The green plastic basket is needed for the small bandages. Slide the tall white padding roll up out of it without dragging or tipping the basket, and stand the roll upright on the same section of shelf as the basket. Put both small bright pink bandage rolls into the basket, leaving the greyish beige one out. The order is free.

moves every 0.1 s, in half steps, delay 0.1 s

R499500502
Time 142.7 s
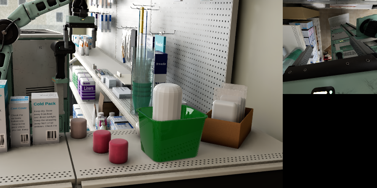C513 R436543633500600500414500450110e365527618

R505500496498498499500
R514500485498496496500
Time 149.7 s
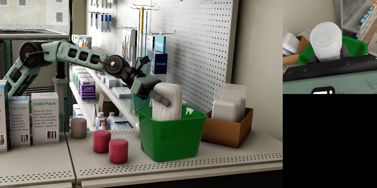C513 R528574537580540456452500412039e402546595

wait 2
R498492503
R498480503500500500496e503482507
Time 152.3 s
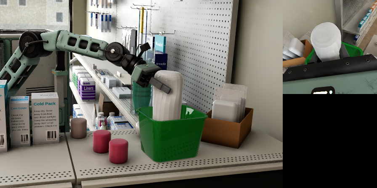C513 R528562537580541456452500412039e402536595

R495416504
R494394506
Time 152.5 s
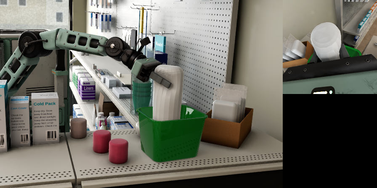C513 R528557537580541456452500412039e401536594

R491386506
R487386510
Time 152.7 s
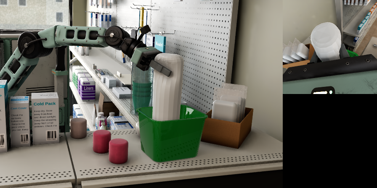C513 R527546537580541456452500412039e401536593

R474396519
R450426540
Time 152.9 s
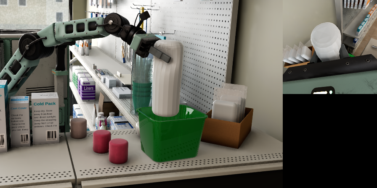C513 R526536538580541456452500412039e402537592

R425458562
R405486575500498500500
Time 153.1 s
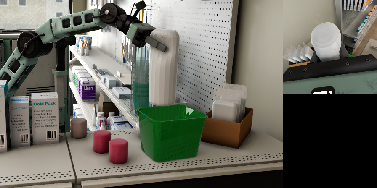C513 R521530541580541456452500412039e400536593

R397496580
R397510580
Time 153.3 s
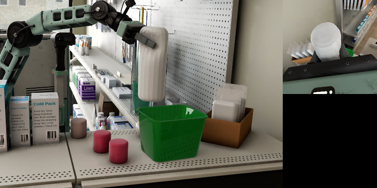C513 R512529548581540457452500412039e389528599

R403524581500498500500
R412548575
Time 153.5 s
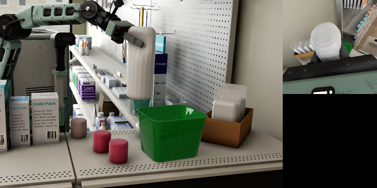C513 R502530556581540457453500412039e377522605

R423568568
R440590559
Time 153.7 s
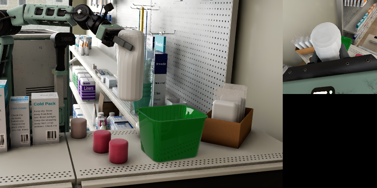C513 R494534562581540457453500412039e366518609

R453604553
R464612544
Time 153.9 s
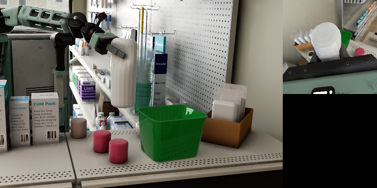C513 R489543568581540457453500412039e359517612

R471610539
R483600527
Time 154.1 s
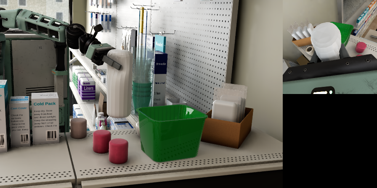C513 R485554572581540457453500412039e355516613

R494586517
R501568510
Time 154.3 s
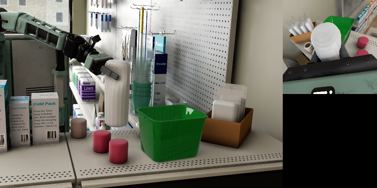C513 R484563574581540457453500412039e355516613

R501548506
R501536503
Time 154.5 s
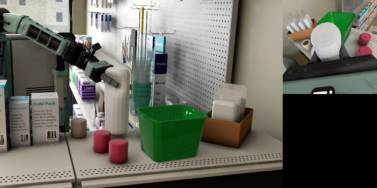C513 R484570575581540457453500412039e357517613

R500528500
R500516500
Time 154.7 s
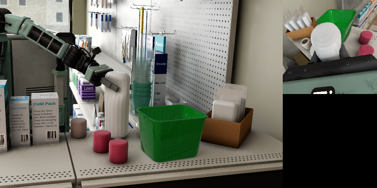C513 R484573575581540457453500412039e358517613

R499506502
hold
